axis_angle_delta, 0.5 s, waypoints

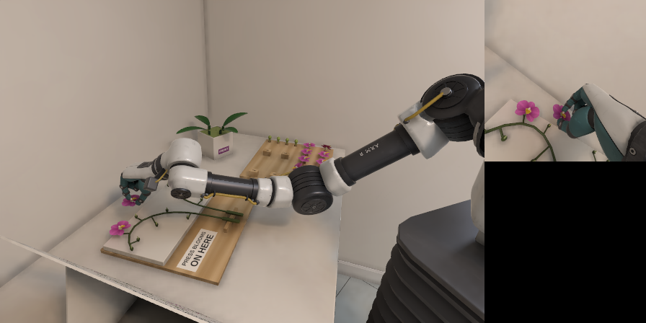R 635 -534 898, 24 -23 -94, 74 -58 33, 6, tips 15 33 124, 15 63 125, 6 44 68, -10 41 61, -22 40 55. Base. Camera 580 136 1333, -32 -83 -46, -94 35 2

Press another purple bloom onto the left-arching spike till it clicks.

position: -0.4 0.0 -3.0; rotation: 0.41 0.86 0.29 0.4; gripper: 0.0; thumb: 0.0 0.3 0.0; index: 0.0 -0.3 -0.1; middle: 0.0 0.0 0.0; ring: 0.0 0.0 0.0; little: 0.0 0.0 0.0
base: 0.0 0.0 0.0
